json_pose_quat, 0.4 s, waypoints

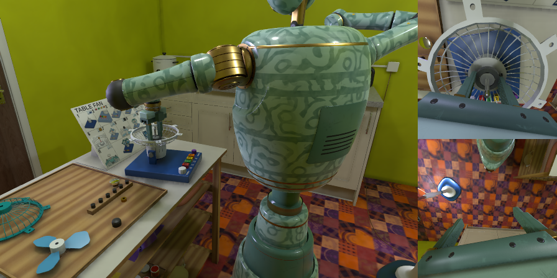R 235 -400 401, 0 0 -100, 57 82 1, 110. L 458 339 148, -1 0 -100, 48 -88 0, 47. Base. Camera -585 618 573, 82 -42 -38, -46 -89 0
{"right": {"position": [0.235, -0.400, 0.401], "rotation": [0.001, 0.297, 0.955, 0.002], "gripper": 0.110}, "left": {"position": [0.458, 0.339, 0.148], "rotation": [0.001, -0.969, -0.248, 0.002], "gripper": 0.047}, "base": [0.000, 0.000, 0.000]}

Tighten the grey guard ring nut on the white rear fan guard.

{"right": {"position": [0.234, -0.400, 0.401], "rotation": [-0.001, 0.293, 0.956, 0.007]}, "left": {"position": [0.457, 0.339, 0.148], "rotation": [-0.002, -0.985, 0.171, -0.001], "gripper": 0.039}, "base": [0.000, 0.000, -0.001]}
